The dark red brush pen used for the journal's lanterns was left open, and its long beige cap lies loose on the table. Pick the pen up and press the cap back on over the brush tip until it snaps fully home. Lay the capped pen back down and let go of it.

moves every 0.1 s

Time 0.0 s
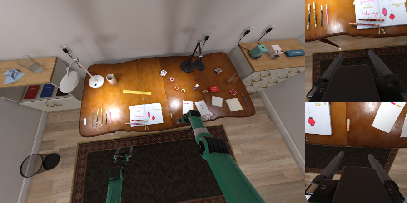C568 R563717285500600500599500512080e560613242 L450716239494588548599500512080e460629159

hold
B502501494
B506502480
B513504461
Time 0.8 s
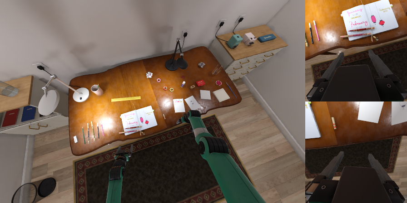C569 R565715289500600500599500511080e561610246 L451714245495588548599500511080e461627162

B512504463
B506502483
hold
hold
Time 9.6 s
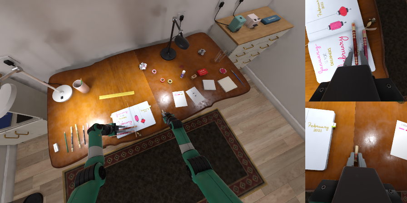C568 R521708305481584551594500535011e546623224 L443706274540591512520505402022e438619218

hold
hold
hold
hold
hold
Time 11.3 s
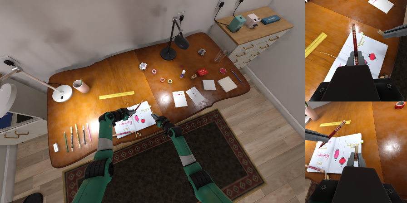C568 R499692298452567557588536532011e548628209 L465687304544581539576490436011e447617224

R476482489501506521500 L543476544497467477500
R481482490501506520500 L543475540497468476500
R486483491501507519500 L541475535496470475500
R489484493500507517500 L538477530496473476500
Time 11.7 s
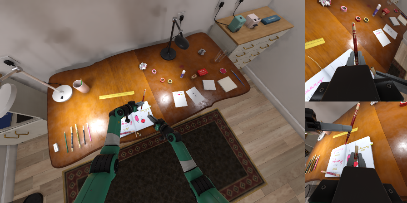C568 R492686295442553562579556526011e549629204 L480679319547570554588465469011e452614229

R492486499500506513500 L530482520497479481500
R494489505499504508500 L521489509498486487500
R497492508500502504500 L511495500499493493500
R498495509500500502500 L504499496
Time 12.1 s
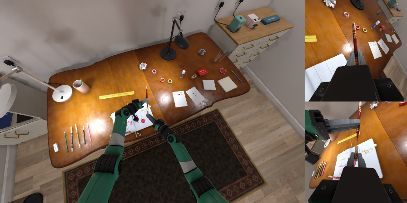C568 R490681296440546566573565521011e549629203 L488674323547564561584447489011e456614229

hold
hold
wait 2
R500500501
R501500502
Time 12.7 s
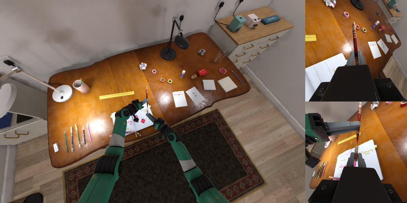C568 R490681297439546565572566521011e549629205 L489674323548563561584447489011e456615227

R501499504
R501498506
R500498509
R500497511
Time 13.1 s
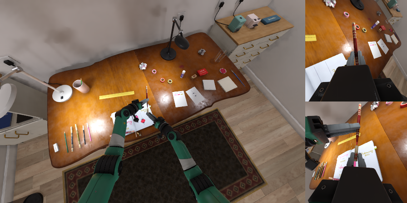C568 R490680299439546565572566521011e548629206 L489674323548563561584447489011e456615227

R500497513
R499496513
R499497513
R499496513
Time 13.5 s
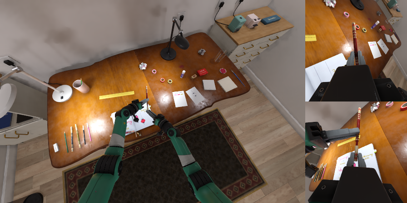C568 R490679303439546565572566522011e547628210 L489674323548563561584447489011e456615227

R500497513
R500496512
R500497511
R500497511
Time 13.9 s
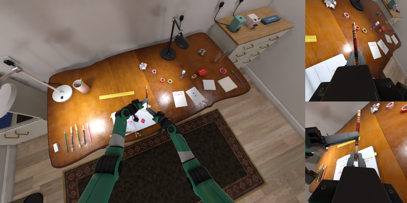C568 R489678307439546565572566522011e546627214 L488673323547563562584447489011e456615228

R500497511
R500497510
L501503494
hold
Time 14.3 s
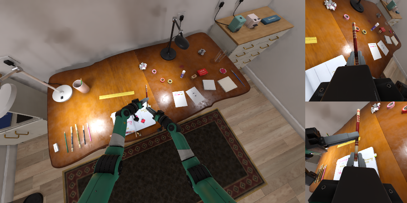C568 R489678308438546564572566522011e546627215 L488673324547562563584448489011e456615228

hold
R500498505
R500498503
R501499500
R501500497
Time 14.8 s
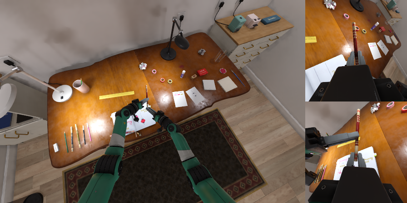C568 R489678308439546564572566522011e546627215 L489673324547562562584447489011e456615228

R501500496501501500500
R500500496
R500500498 L499501499499500500500
L499501500
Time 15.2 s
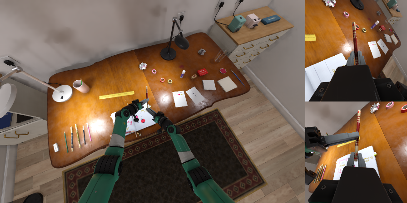C568 R489678306439546565573565522011e546627213 L489674323548563561584447489011e456615227

hold
hold
R501499499500500500525
hold
hold
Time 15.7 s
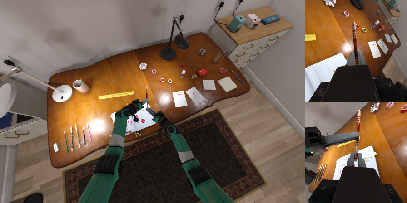C568 R490678306439546565573565522016e546627213 L489674323548564561584447489011e456615227

L500500500
hold
hold
hold
R502499496 L500500501
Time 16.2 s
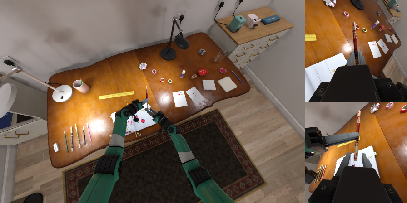C568 R490678306439546565573565522036e547627213 L489674323548563561584447489011e456615227

R504498492 L499499503
R509496484 L498499505500501501500
R512494480 L494501504501504504500
R512494479 L485507496502510510500
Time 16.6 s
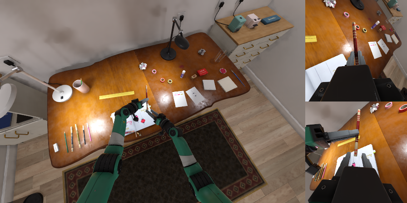C568 R492677302439546565573565521036e549629207 L488674324548564560585448488011e456614229

R510495483 L475514486503516516500
R507497487 L464521475504523521500
R506497489 L459524468504527523500
R506497490 L457525462504530524500
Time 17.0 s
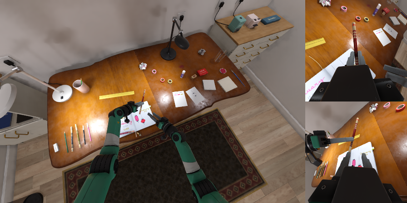C568 R495676297439546565573565521036e551630201 L479679318547570554588465469011e451615228

R506497490 L457524458504532523500
R506498490 L457524454503533522500
R506497490 L457522451502534520500
R506497490 L458521448501535519500
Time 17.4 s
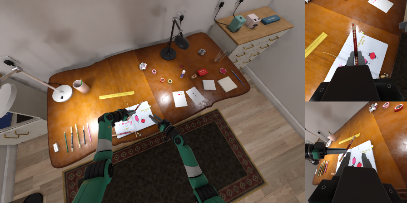C568 R497675293439546565573565522036e552630196 L462688302543582538572493431011e446618222

R506496489 L459519445500536517500
R505496489 L462518442500536514500
R505497489 L465517444499534511500
R504497492 L474521454499528507500
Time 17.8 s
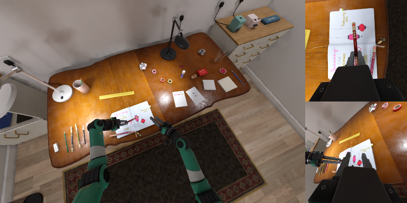C568 R499673289439546565573565521036e554630192 L448695282541589521537504407011e442621215

R503498495 L482524469499519505500
R502499498 L491525483499510503500
L496523493
L499517498
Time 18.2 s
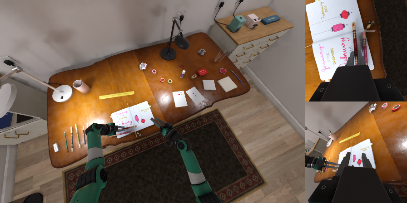C568 R500673287439546565573565521036e554630190 L443702274540591513520505402011e439620216

L500511501500500500500
hold
hold
hold
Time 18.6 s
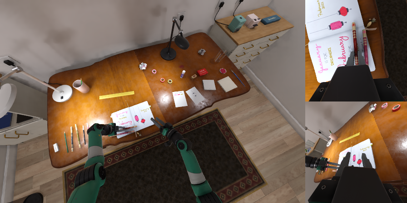C568 R500673287439546565573565522036e554630190 L443706274540591512520505402011e439619218

hold
L500500499500500500511
hold
hold
hold
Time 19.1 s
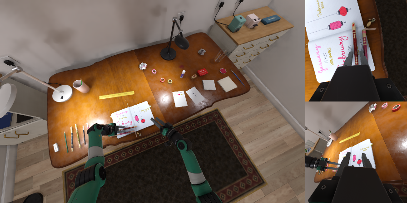C568 R500673287439546565573565522036e554630190 L443706273540591512520504402022e439619218

L500500501
hold
L500498500
L499494500
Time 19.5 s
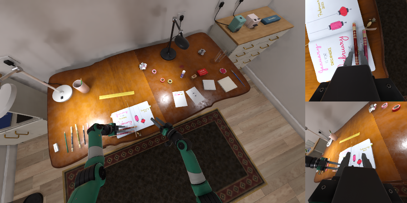C568 R500673288439546565573565522036e554630190 L443705274540591512520504402022e439619218

L497486499500500500505
L495475499
L493464498500500500514
L491455497
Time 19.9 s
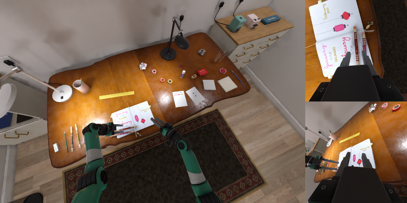C568 R500673287439546565573565522036e554630190 L441696273539591513520505402036e440622214

L490456497500500499509
L492464497
L495477497
hold
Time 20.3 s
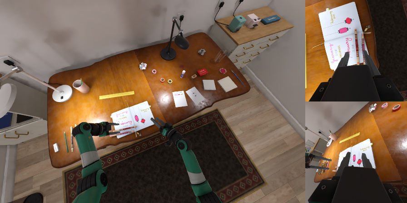C568 R500673287439546565572565522036e554630190 L439684272540591513520505402045e440623211

hold
L500499500
hold
hold
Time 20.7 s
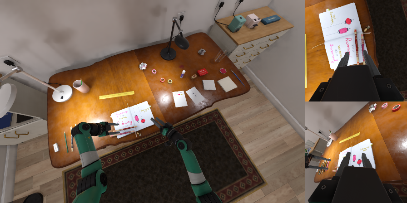C568 R500673287439546565573565522036e554630190 L439684272540591513520505402045e440623211

hold
hold
hold
hold
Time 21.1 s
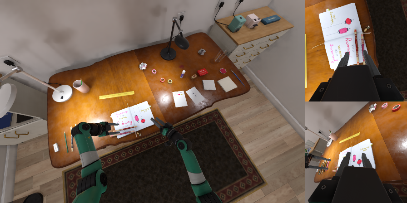C568 R500673287439546565573565522036e554630190 L439684272540591513520505402045e440623211

done
